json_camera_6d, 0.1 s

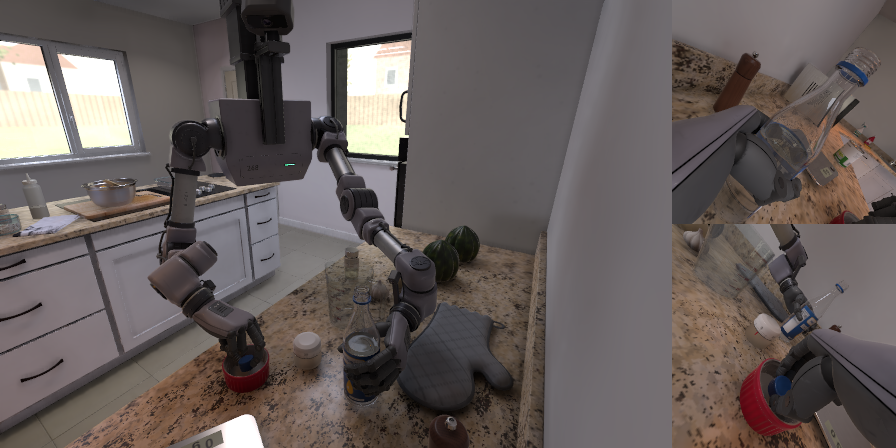R -184 278 632, 24 96 12, 94 -20 -27, 25, tips 15 25 124, 22 64 125, 5 66 125, -12 43 55, -28 40 51. L 23 249 558, -93 35 -10, -22 -33 92, 40, tips 15 -16 123, 23 -71 124, 5 -71 124, -14 -79 121, -36 -83 107. Base. Camera 1467, 0 -94 -33
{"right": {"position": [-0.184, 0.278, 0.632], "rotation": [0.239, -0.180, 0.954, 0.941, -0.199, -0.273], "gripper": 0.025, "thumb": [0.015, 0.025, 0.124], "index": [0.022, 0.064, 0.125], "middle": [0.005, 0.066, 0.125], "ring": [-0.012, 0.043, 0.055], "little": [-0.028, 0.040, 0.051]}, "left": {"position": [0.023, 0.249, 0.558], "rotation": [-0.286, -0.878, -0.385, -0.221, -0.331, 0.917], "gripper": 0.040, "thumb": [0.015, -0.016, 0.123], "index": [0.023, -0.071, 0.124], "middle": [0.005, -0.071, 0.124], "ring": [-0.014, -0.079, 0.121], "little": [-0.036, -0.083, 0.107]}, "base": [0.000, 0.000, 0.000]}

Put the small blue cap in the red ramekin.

{"right": {"position": [-0.184, 0.278, 0.632], "rotation": [0.239, -0.180, 0.954, 0.941, -0.199, -0.273], "gripper": 0.026, "thumb": [0.015, 0.024, 0.124], "index": [0.022, 0.065, 0.125], "middle": [0.005, 0.066, 0.124], "ring": [-0.012, 0.042, 0.056], "little": [-0.028, 0.039, 0.051]}, "left": {"position": [0.023, 0.250, 0.558], "rotation": [-0.285, -0.877, -0.386, -0.221, -0.332, 0.917], "gripper": 0.025, "thumb": [0.015, -0.043, 0.118], "index": [0.024, -0.058, 0.122], "middle": [0.005, -0.061, 0.121], "ring": [-0.014, -0.072, 0.119], "little": [-0.047, -0.076, 0.108]}, "base": [0.000, 0.000, 0.000]}
